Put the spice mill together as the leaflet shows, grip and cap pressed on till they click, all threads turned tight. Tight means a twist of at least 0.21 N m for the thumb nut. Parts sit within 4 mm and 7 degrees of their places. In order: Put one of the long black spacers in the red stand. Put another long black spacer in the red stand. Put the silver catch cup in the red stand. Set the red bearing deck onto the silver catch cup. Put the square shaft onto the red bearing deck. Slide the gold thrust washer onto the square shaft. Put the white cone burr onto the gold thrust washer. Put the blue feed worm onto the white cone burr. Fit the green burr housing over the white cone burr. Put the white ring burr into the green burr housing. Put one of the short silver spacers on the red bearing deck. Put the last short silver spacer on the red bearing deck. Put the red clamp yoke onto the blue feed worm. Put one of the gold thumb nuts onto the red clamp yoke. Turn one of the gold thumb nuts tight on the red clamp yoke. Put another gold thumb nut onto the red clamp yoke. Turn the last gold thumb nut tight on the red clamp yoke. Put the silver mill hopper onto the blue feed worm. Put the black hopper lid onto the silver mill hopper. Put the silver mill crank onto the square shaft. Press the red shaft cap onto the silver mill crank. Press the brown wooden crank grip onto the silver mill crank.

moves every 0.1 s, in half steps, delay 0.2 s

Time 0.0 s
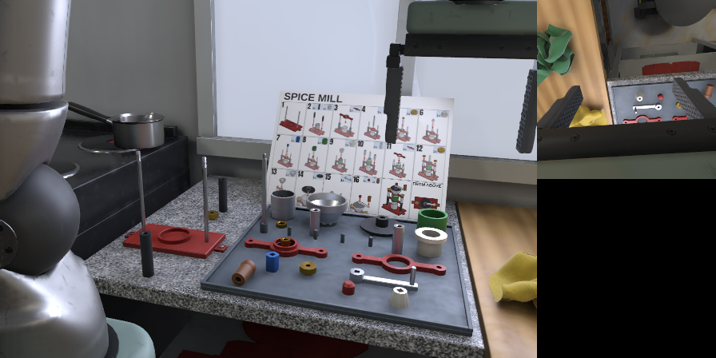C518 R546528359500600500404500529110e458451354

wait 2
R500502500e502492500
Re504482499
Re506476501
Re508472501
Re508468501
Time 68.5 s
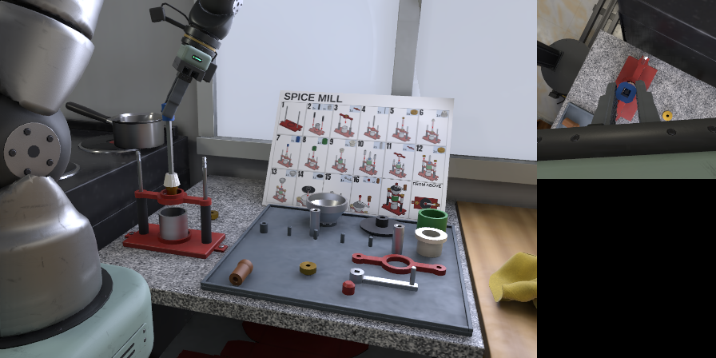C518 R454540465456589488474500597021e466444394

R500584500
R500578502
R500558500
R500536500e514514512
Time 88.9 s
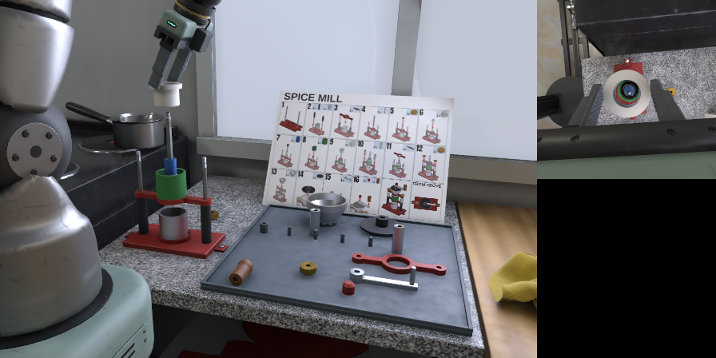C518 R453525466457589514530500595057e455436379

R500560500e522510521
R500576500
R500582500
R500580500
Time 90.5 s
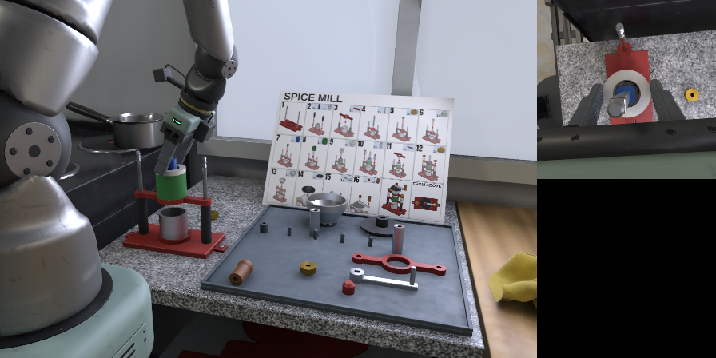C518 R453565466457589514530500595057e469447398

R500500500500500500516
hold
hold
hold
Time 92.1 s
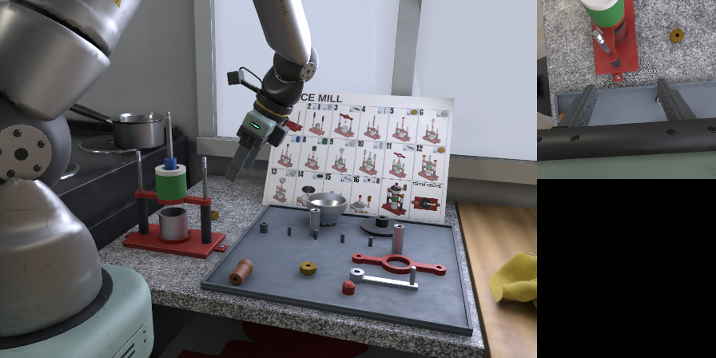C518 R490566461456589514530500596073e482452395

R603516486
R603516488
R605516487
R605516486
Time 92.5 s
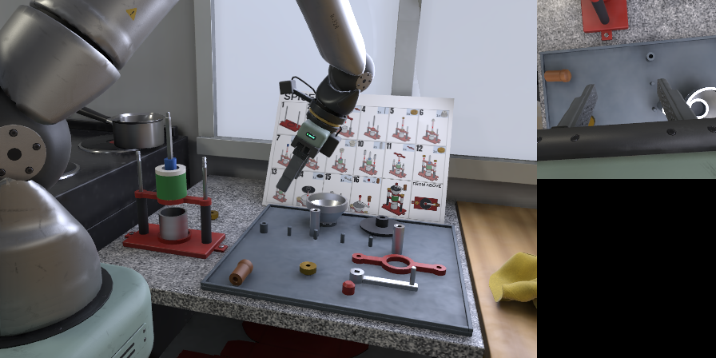C518 R513570458456589514530500596073e493460396

R603518486
R603518488
R603516488
R603516486
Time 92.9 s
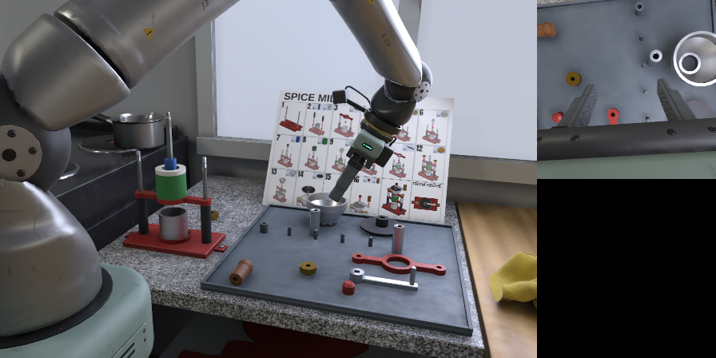C518 R540574455456589513529500596073e507474397

R597518487
R573522490
R543524493
R520516497
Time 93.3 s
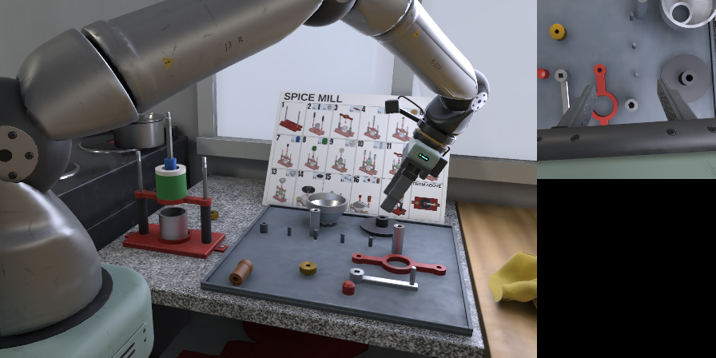C518 R559577452456589513530500596073e515487397

R506506499
hold
hold
R500514502500500500471
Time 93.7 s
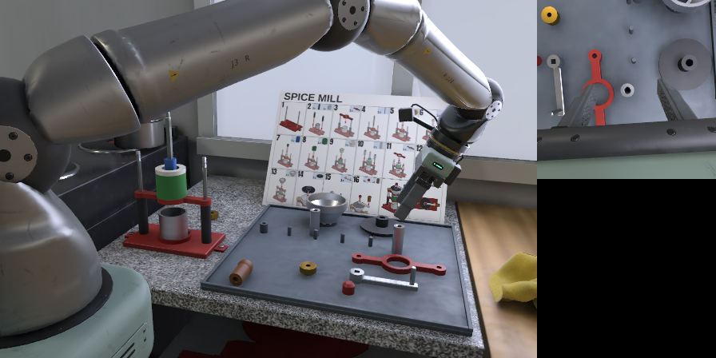C518 R563580452456589513530500596073e518495398

R500530502
R500548500
R500556500
R500550500
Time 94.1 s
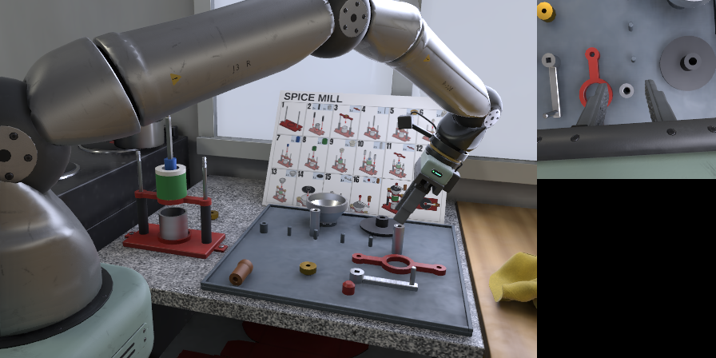C518 R563585452456589513529500596044e519497398

R500534500
R500516500
hold
R500500500
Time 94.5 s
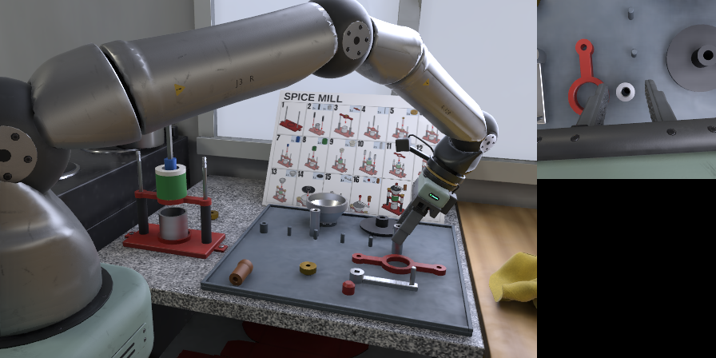C518 R563594452456589513529500596044e520503399

hold
R500500500500500500460
R500500500500500500460
R500500500500500500460
R500500500502500500490
R498498500502500500491
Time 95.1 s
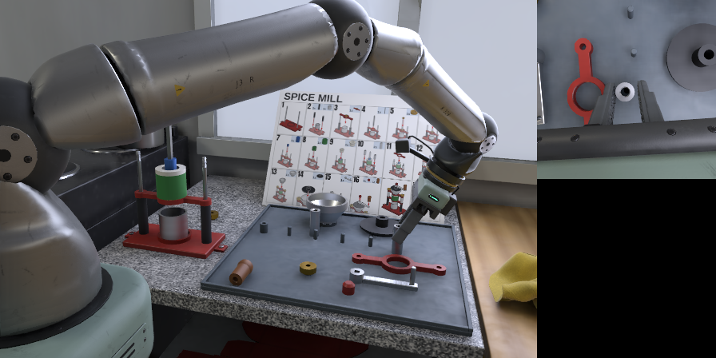C518 R563594452456589513529500596019e520503399

R492482501500498500491
R480466503
R450456504500492500500e477434496
R420452507500486500500e465416497
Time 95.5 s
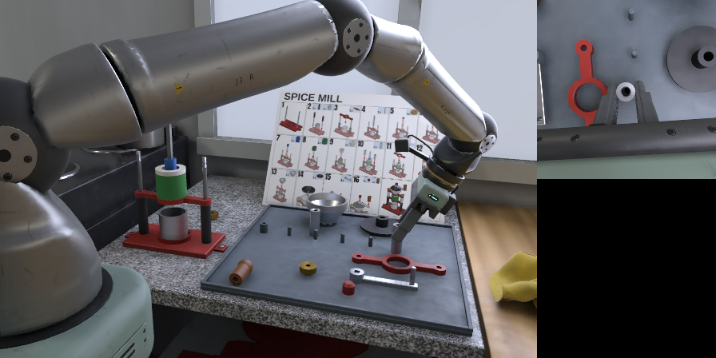C518 R562593452456589514529499596019e520501399

R406450509498484500500e456412501
R402450509498484500500e452418502
R402450509500484500500
R404450509500484500500
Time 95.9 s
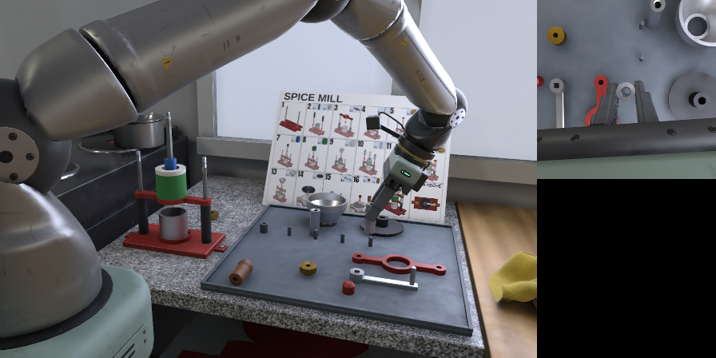C518 R547583453456589510521499598019e513484398

R405450511498484502500
R404452509498484502500
R402450509500484500500
R402450509500484500500
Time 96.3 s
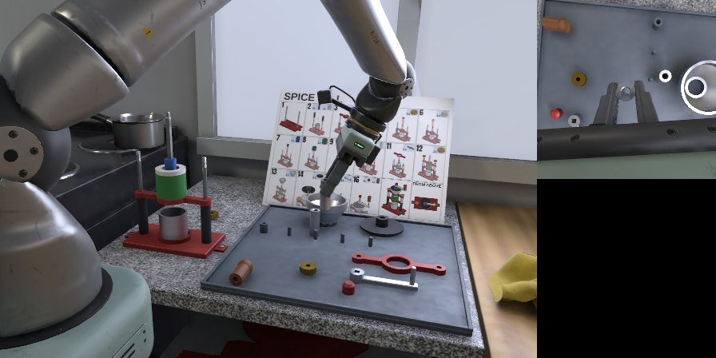C518 R525572455455589504509500600019e501468398

R406452509500484502500
R406452509498484502500
R404450509498484500500
R403450511500484500500
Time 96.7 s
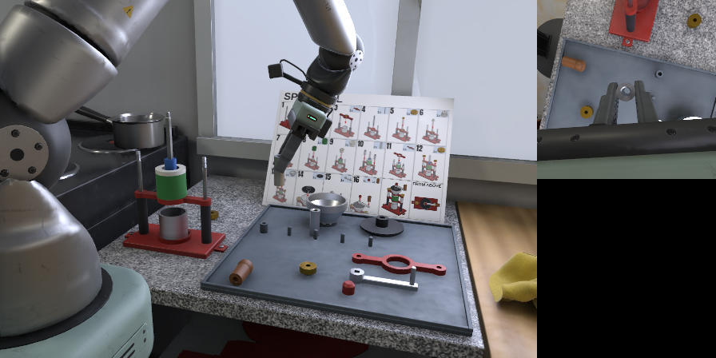C518 R504561457455589499497499600019e489457397

R404450509500484502500
R412456508500484502500
R430474507500488500500
R454492505500492500500
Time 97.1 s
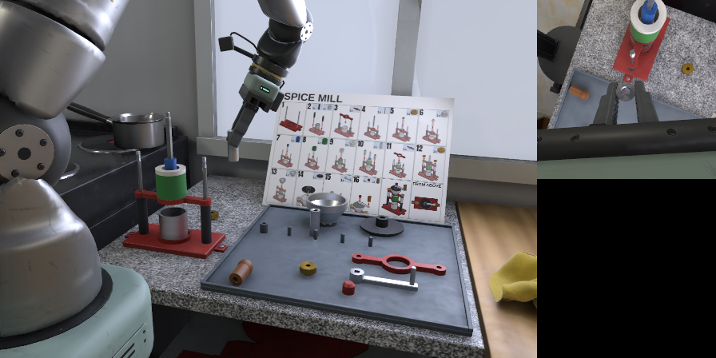C518 R482550459455589493484500599019e476448394

R478500501
hold
R500500500
hold
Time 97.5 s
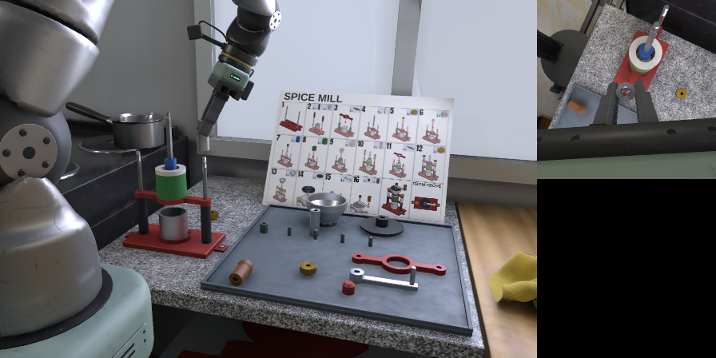C518 R471547460456589490478500597019e471446394

R500502500
R500510500498500500500e511506502
R500518500
R502520502
R500522500
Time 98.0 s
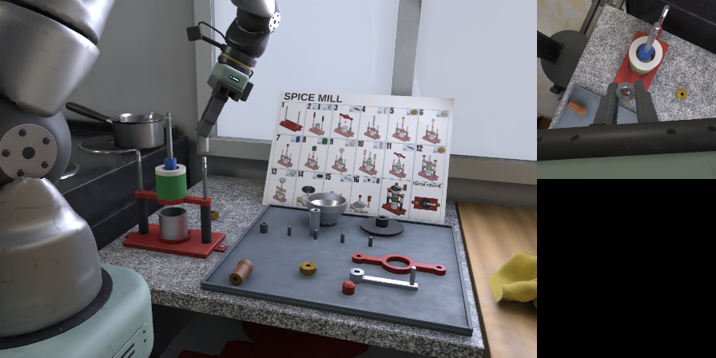C518 R471548460456589490478500597019e472446394

R498540500
R498560500
R500574502
R500576502
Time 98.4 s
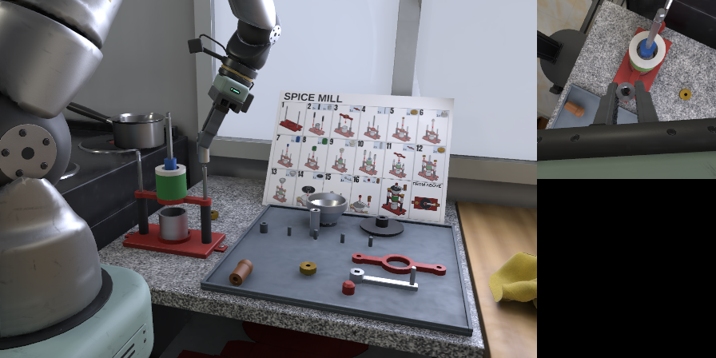C518 R471554460456589489478501597019e474449397

R500558500
R498534500
R498514500
hold
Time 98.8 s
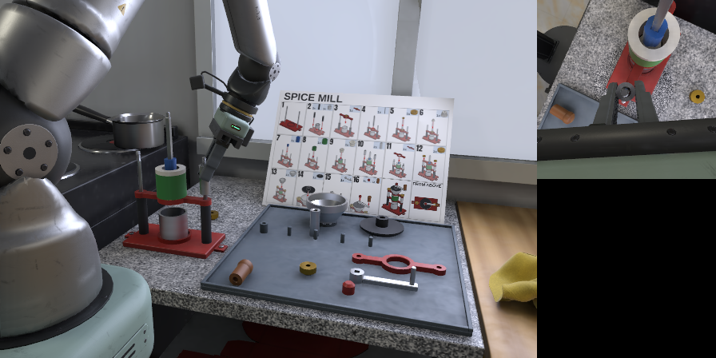C518 R471569460455589489478501597019e479455403

hold
R498500502500500500525
hold
R500500500
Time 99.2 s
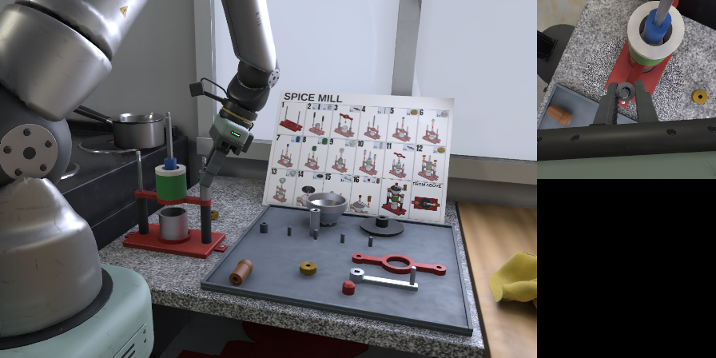C518 R471571460456589489478500597019e479456404

hold
R500496500
R500484500
R502470500
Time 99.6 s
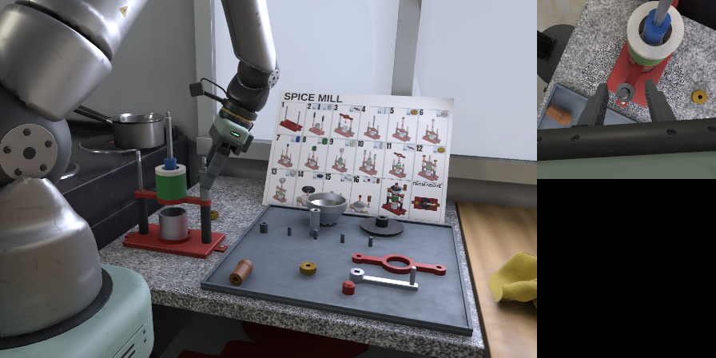C518 R471571460456589489478500597044e479456404

R516462501502494498500
R535464507503486491500
R554488510504478487500
R564514510506472485500
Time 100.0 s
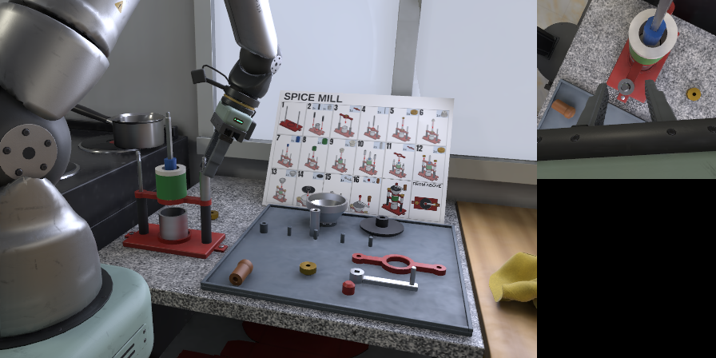C518 R473564461458590489474500597044e478453402

R571526513506472485500
R573524513507472483500
R573524513509470482500
R571522515510470484500
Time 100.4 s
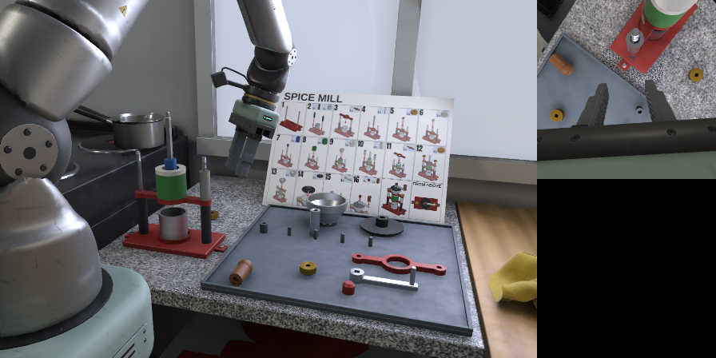C518 R488567463471594485455500589044e480456404

R573524515510470484500
R573524515512470484500e525518502
R571522515514472486500
R571522515514472488500
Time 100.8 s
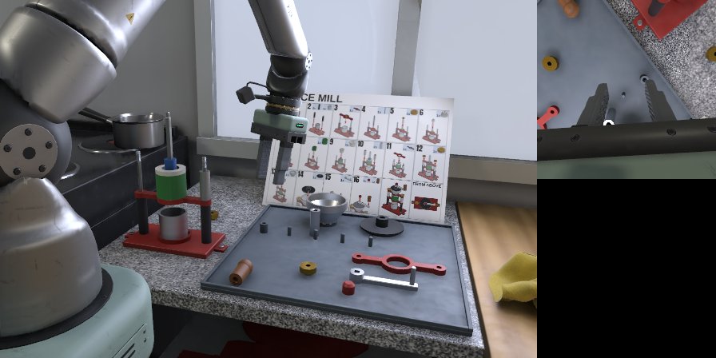C518 R504572466485598487435500576044e483460407

R569522515514472488500
R563522516512472488500
R549526513511480492500
R530526508507488495500
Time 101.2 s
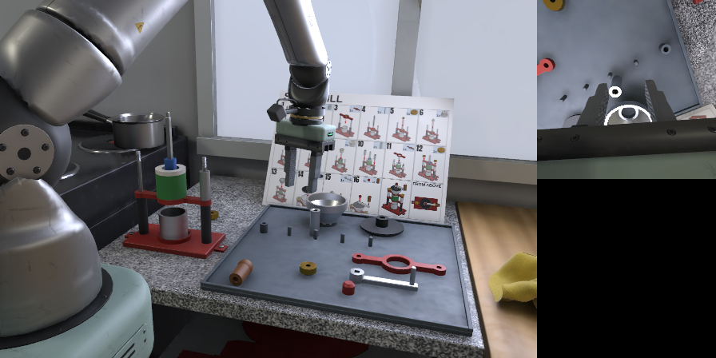C518 R520577470496600496420500560044e489465406

R515516504
R504504501
hold
hold
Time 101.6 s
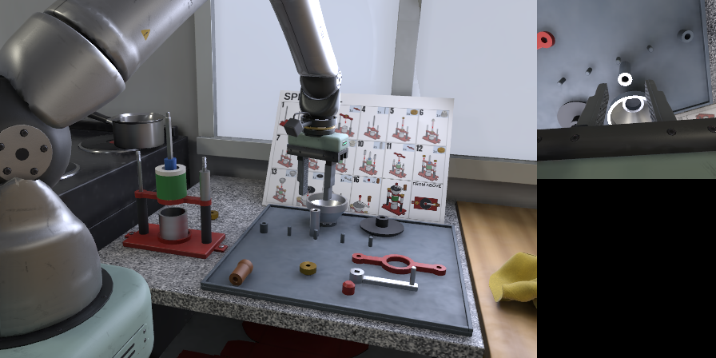C518 R526581472500600500416500554044e493468407

R500514500500498500500
R500532500
R502548498
R502556498
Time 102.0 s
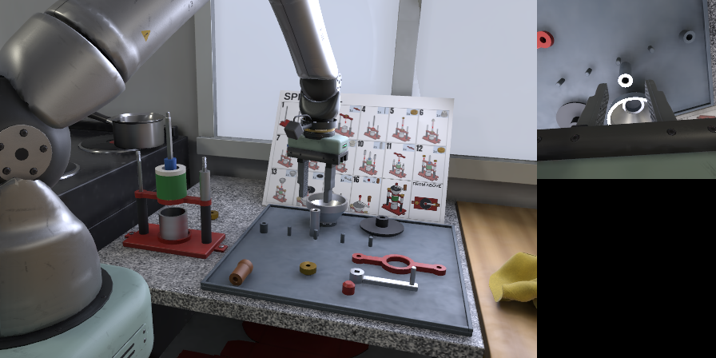C518 R526583471500600500415500553044e493469407

R500548500
R500534500502500500500
R500516498
hold
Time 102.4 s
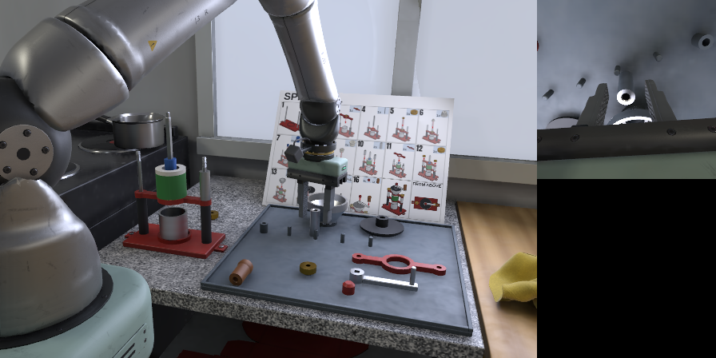C518 R526594471500600500415500553044e496475411

R500500500
hold
R500500500500500500460
R500500500500500500460
R500500500500500500460
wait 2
R500500500500500500465
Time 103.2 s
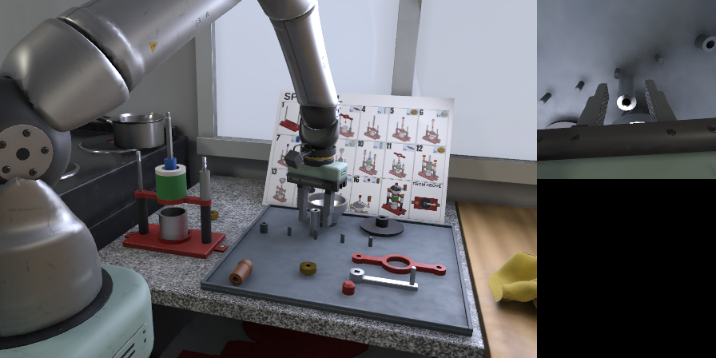C518 R526595471500600501415500553044e496476411

hold
hold
R500498500
R500482500
R500462500
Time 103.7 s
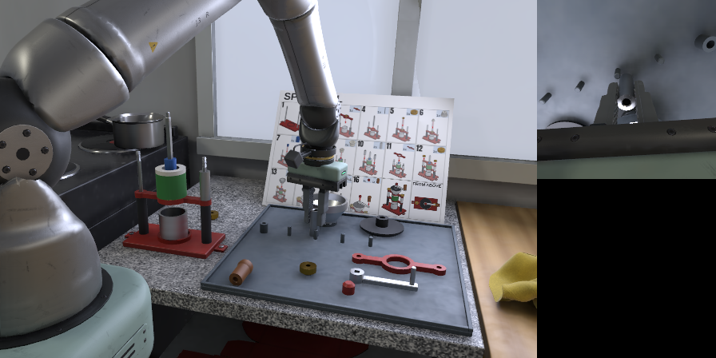C518 R526595471500600501415500553018e496476411

R500434500
R498412500
R490398500498502500500
R478398499498504500500
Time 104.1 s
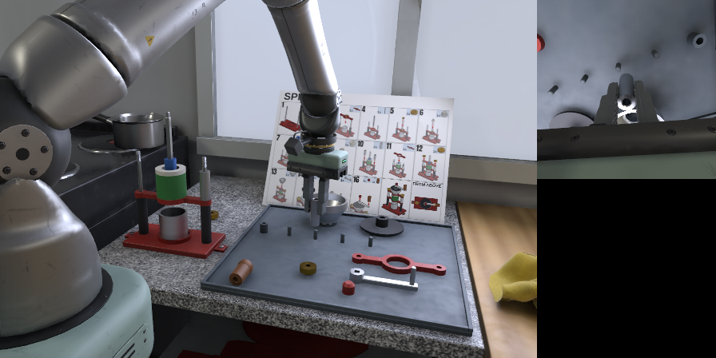C518 R526587471500600501415500553018e494471408

R462404502500506500500
R449410500500508500500e459450470
R437418500498512500500
R425428500498514500500
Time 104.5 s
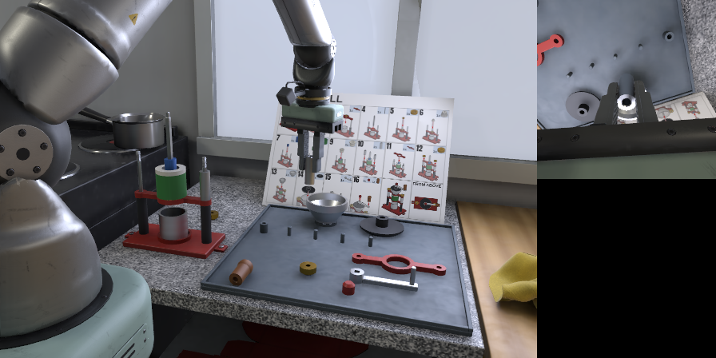C518 R521565471500600501417500555018e486459402

R413440502500514500500
R407452498500516502500
R405458499500516502500
R403458501500516500500
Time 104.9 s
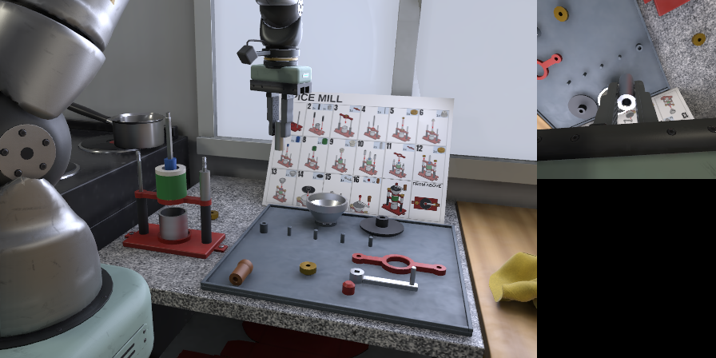C518 R505548471501600500423500563018e475448396

R401458501498516500500
R403460499498516500500
R403460499500516500500
R403458499500518502500
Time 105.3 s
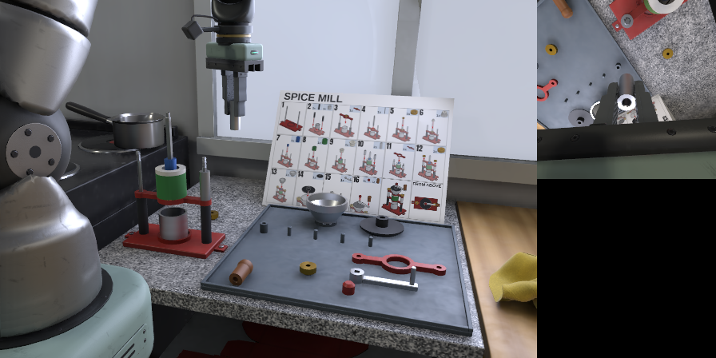C518 R483539471501600500431500573018e463442391

R401464499500518502500
R401474501500516500500
R401494501500516500500
R405522501498516500500
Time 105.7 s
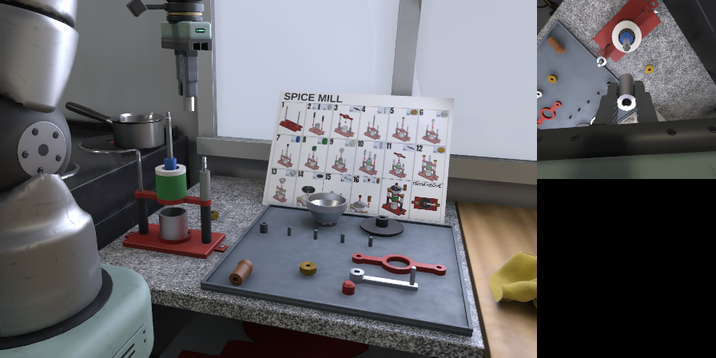C518 R461530471500600501442500581018e453438387

R427556499500512500500
R453580499500508502500e501514534
R478576499500504502500e510516535
R492558501
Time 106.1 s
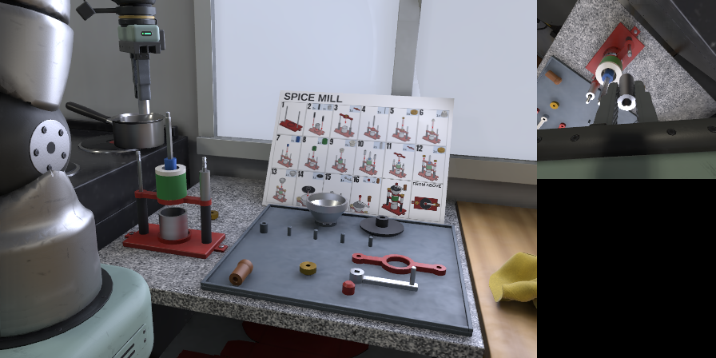C518 R441535471501600500452500587018e448438389

R496530501
hold
hold
hold
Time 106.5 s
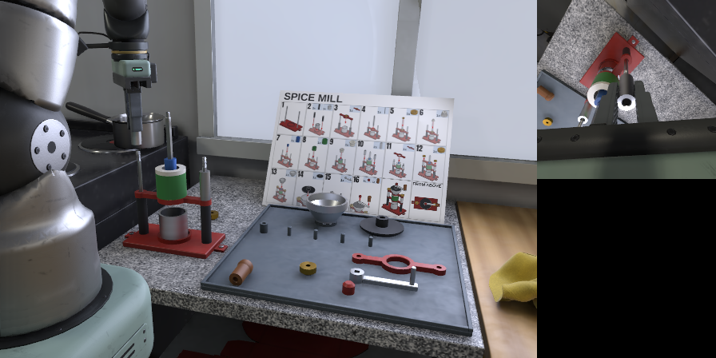C518 R438548471500600500453500588018e449441395

R502510498
R504518497
R502520500502500502500
R500522500
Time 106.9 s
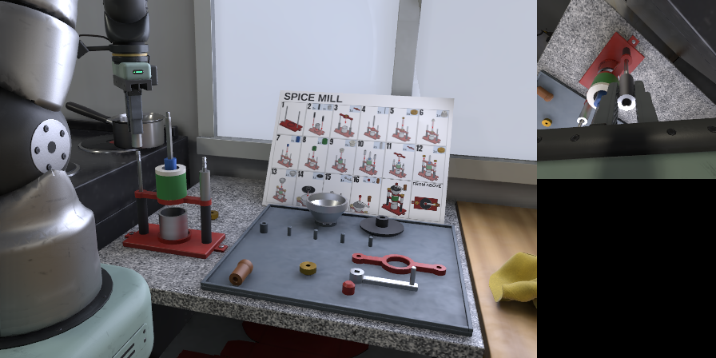C518 R438549470500600500453500588018e449441395

R500540500500500500500
R500560500
R500574500
R500572500
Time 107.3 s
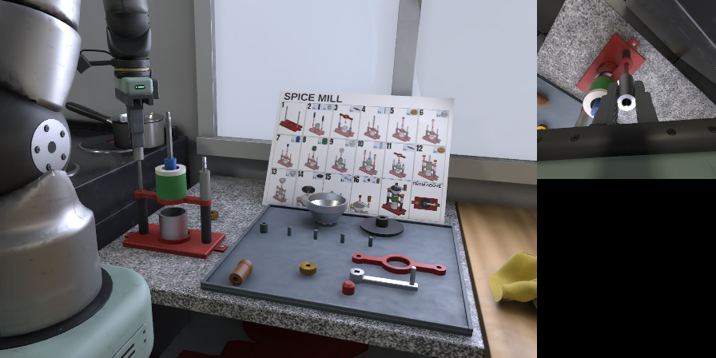C518 R438557470500600501453499588018e450443398

R500556500
R500534500
R500514500
R500504500
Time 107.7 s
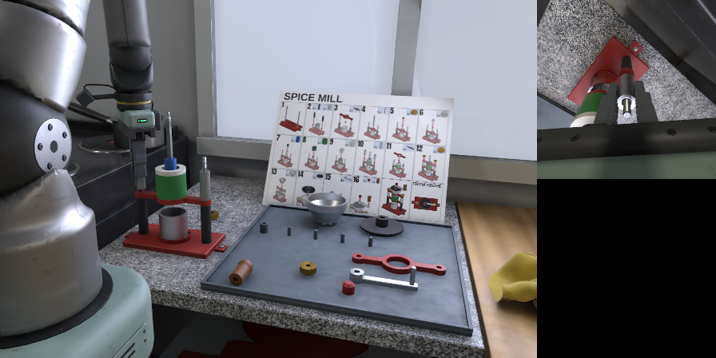C518 R438571470500600501453499588018e450449407

hold
hold
R500500500500500500540
R500500500500500500540
R500500500500500500540
